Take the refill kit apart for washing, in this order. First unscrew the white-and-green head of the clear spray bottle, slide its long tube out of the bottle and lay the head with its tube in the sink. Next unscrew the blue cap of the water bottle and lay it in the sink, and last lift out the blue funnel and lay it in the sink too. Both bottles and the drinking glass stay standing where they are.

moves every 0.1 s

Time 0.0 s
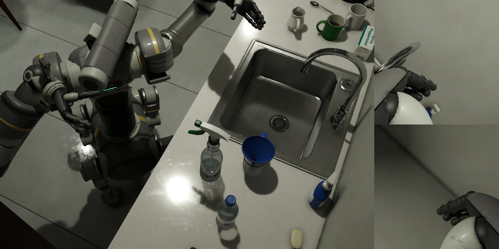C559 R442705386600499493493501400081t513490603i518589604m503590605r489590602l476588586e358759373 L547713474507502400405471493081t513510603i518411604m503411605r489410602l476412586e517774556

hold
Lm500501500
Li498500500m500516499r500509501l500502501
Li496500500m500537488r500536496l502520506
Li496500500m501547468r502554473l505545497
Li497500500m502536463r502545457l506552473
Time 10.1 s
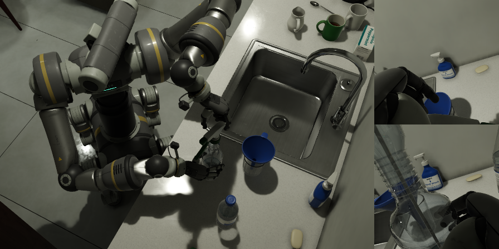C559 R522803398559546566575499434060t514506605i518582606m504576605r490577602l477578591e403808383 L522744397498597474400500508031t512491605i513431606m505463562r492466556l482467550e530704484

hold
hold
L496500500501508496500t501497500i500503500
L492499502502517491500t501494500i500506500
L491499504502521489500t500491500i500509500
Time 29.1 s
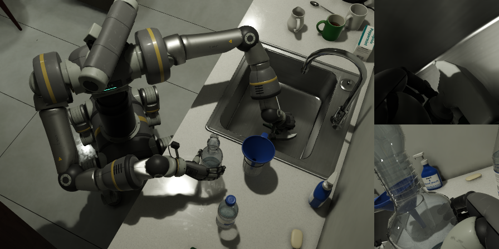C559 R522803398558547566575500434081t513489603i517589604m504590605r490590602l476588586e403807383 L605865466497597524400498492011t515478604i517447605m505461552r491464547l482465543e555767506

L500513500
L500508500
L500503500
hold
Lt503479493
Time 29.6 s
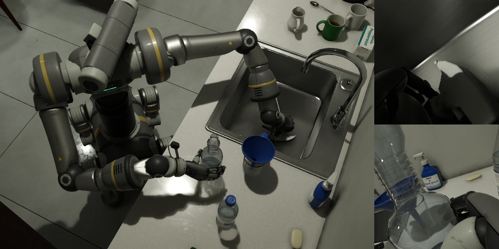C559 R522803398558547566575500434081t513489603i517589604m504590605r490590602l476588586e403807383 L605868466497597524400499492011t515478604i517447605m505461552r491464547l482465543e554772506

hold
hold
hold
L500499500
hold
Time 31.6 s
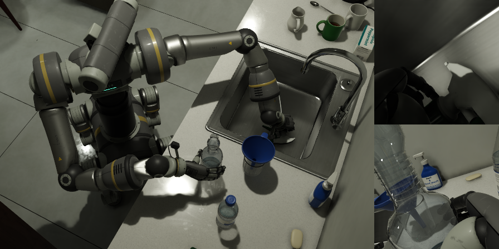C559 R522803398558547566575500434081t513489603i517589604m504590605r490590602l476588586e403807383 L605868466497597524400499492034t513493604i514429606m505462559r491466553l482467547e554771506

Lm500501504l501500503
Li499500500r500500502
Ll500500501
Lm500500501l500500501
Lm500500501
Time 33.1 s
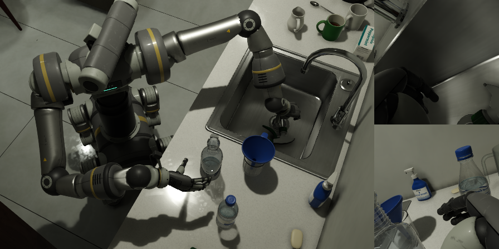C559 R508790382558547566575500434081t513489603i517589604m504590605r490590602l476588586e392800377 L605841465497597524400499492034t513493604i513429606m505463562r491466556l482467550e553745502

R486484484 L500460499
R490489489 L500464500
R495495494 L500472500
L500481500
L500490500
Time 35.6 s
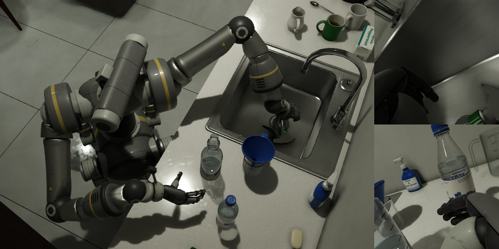C559 R504805378558547567575500434081t513489603i517589604m504590605r490590602l476588586e392824362 L605845464498597523400500494035t513493604i513428606m505463562r491466556l482467550e546745494

R494496483501499498500 L499492483497507494500
R493491471505500499500 L499488474494513493500
R495485464509502502500 L500486469491518493500t500501500
R503479461511505507500 L499485471490521495500
R512478460510508509500 L498486474490523497500
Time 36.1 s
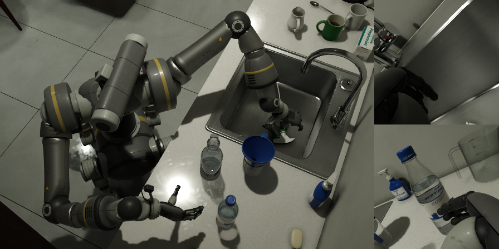C559 R504797360559540570572513432081t513489603i517589604m504590605r490590602l476588586e391818359 L605837449514599507403512523037t513495604i513426606m505463562r491466556l482467550e544744499

R520482460504513507500 L497487477490524499500
R526488464497515504500 L495487480491524501500
R533494474491512499500 L494485482491524501500
R536500485488508495500 L493484484491524502500
R530502495490504495500 L491481485490524503500
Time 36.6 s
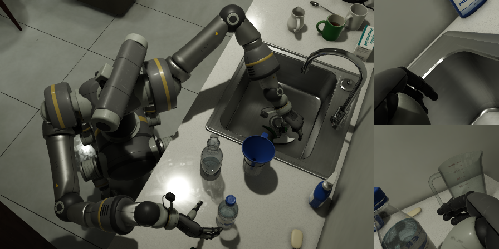C559 R520793345571547552557505418081t513489603i517589604m504590605r490590602l476588586e405808357 L602829438510598483423519561037t513495604i513426606m505463562r491466556l482467550e539743506

R521502500493502496500 L489478484490523505500
R510501501 L488474477490519511500
L488474467490514517500e504481464
L488480456493507521500e508486456
L489487450496501524500
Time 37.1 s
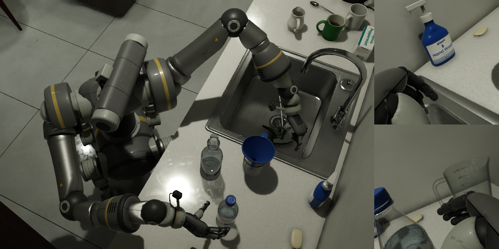C559 R524794345573547549556500417081t513489603i517589604m504590605r490590602l476588586e409808358 L594816420477592468436511576037t513495604i513426606m505463562r491466556l482467550e540734492

L488495447498498524500
L486500446499497522500
L483502448499498520500
L481502449498499519500
R501500500 L479499450498501518500
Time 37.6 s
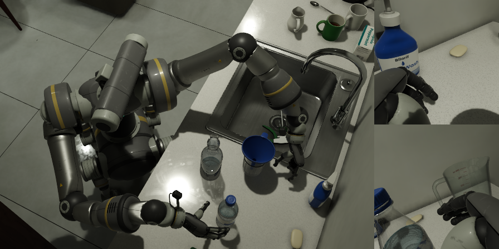C559 R524794345573547549556500417081t513489603i517589604m504590605r490590602l476588586e408808358 L584816391444575465435486575037t513495604i513426606m505463562r491466556l482467550e545735466

L476495452497504517500
R500500500 L473490455495507516500
L471485458494509515500
L470479461493510514500
L470474465492512512500
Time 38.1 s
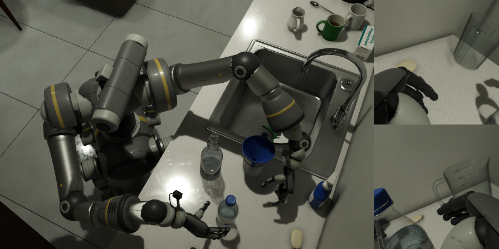C559 R524794345573547549556500417081t513489603i517589604m504590605r490590602l476588586e409808358 L568806367420552470454478586037t513495604i513426606m505463562r491466556l482467550e547741451

L471468470490513511500
L471463474488514510500
L473458480487514509500e504508498
L476455484487514507500
L478455487488512506500
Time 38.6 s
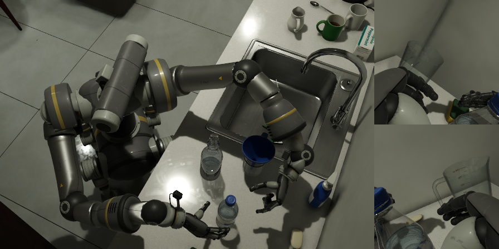C559 R524794345573547549556500417081t513489603i517589604m504590605r490590602l476588586e409808358 L553784356407532484481493598037t513495604i513426606m505463562r491466556l482467550e548745446

L478458488491511505500
L482469491495509503500
L488481493498506501500
L494491496499503501500
hold
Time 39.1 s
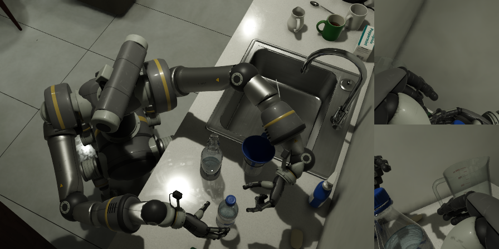C559 R524794345573547550556500417081t513489603i517589604m504590605r490590602l476588586e409808358 L546771352404528493493500600037t513495604i513426606m505463562r491466556l482467550e546743442

L501500501500500500500
hold
R501501501t500502501i500497501m500498500r500498500l500499501 L500501500
R506505506t500505501i500495502r500497500l500498501
R513509512t500516504i500489504m500495501
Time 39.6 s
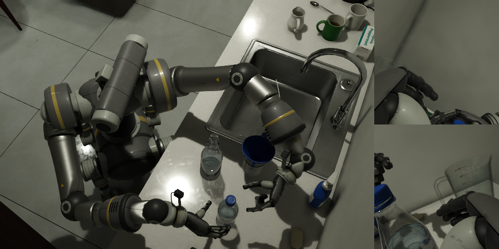C559 R526795347573547549556500417081t513492604i517586605m504588605r490588602l476586587e409809358 L546771352404528493493500600037t513495604i513426606m505463562r491466556l482467550e546743442

R518513515t500502501i500499501m500499500
R520515516m500499500
R518513513t500493498l501499501
R514510509
R511509508i500501500l501500500
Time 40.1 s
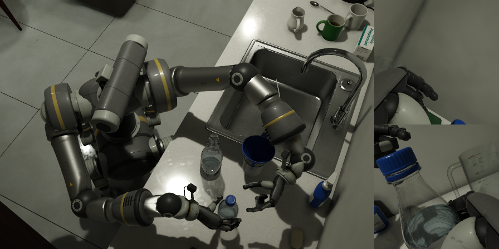C559 R535802354573547549556500417081t513493604i517586605m504587605r490587602l477585587e416811361 L546771352404528493493500600037t513495604i513426606m505463562r491466556l482467550e546743442

R509507506l500501500
R506504504
hold
Ri501500500
hold
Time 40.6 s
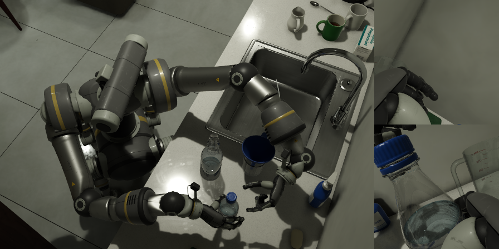C559 R537803355573547550556500417081t513492604i518586605m504587605r490587602l477586587e418812362 L546771352404528493493500600037t513495604i513426606m505463562r491466556l482467550e546743442

Rt500503501i500501500m500499500r500498500l500501499
Rm500495500r500495500l500499501
hold
Rt500501500m500495500r500495500
Rm500495500r499495500l500498501
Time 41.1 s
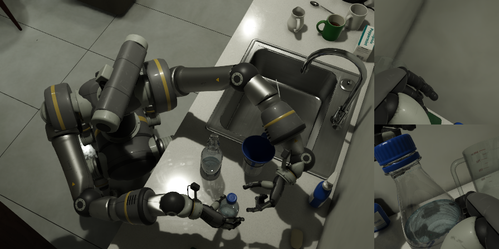C559 R537803355573547550556500417077t513494605i517588605m504581605r490582602l477585587e418812362 L546771352404528493493500600037t513495604i513426606m505463562r491466556l482467550e546743442

Rm500495500r499495500l500498501
Rm500495500r500495500l500498501
Rm500495500r500495500
Rm500495500r500495500l500499501
Rm500495500r500495500l500498501
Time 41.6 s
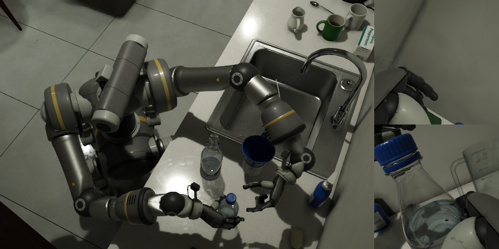C559 R537803355573547550556500417073t513494604i517588605m504573605r489574602l476583589e418812362 L546771352404528493493500600037t513495604i513426606m505463562r491466556l482467550e546743442

Rm500495500r500499500
Rm500495500l500496502
Rm500495500l500495502
Rt500510502i500495502m500498500r500499500l500495502
Rt501535500i500482503m500493498r500496500
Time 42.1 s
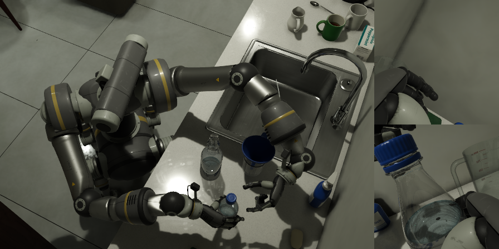C559 R537803355573547550556500417067t513497605i517586605m504570606r489574602l477576591e418812362 L546771352404528493493500600037t513495604i513426606m505463562r491466556l482467550e546743442

Rt504556490i499470502m500487496r500493500
Rt505558484i499467501m500483495r500493500
R500501500t504551484i499470500m500483495r500498500
R500502500t504547485i500474499r500501500
Ri500477499r500501500
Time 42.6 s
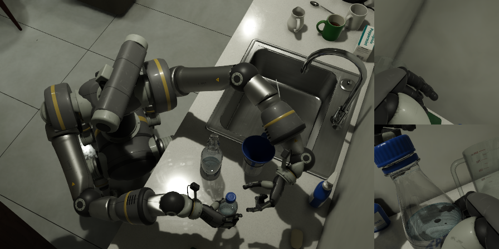C559 R537803355573547550556500417046t512511605i517574608m504565604r489570602l477575592e418812362 L546771352404528493493500600037t513495604i513426606m505463562r491466556l482467550e546743442

R500503500i500477499r500504500
hold
hold
R501503500i498477499r500495500 L495500505
Rm500486496r501492499 L489502509
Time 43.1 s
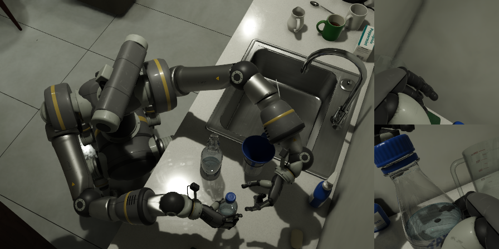C559 R537803355573547550556500417046t513511605i518574608m504565604r489571602l477575592e418812362 L544771354404528493493500600037t513495604i513426606m505463562r491466556l482467550e546743443

Rr500495500 L482506506
Ri499477499r500504500 L477510501e504499512
L478509498e504501510
L483505499
Rr501500500 L486505499
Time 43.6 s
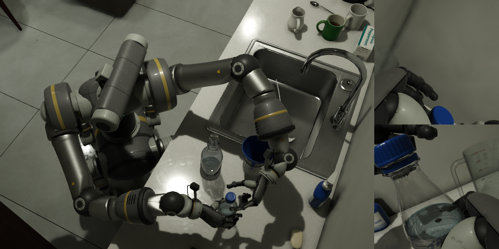C559 R537803355573547550556500417046t513511605i517574608m503565604r489573602l477575592e418812363 L533775354404528493493500600037t513495604i513426606m505463562r491466556l482467550e546741448

Ri499478499m500487497r500495500 L488503499
L493502500
Ri499478499r500501500 Lm500500501
L499501499m500500502
hold
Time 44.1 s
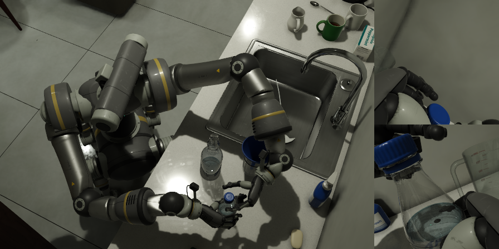C559 R537803355574546549556499417046t512511605i517574608m504565605r490572602l477575592e418812363 L531776354404528493493500600037t513495604i513426606m505463561r491466556l482467550e546741449

Lt500498500i500501500
Ri499478499r500498500 Lt500495500i500504500
hold
Lt500495500i500504500
Ri499479499r500502500 Lt500496500i500504500
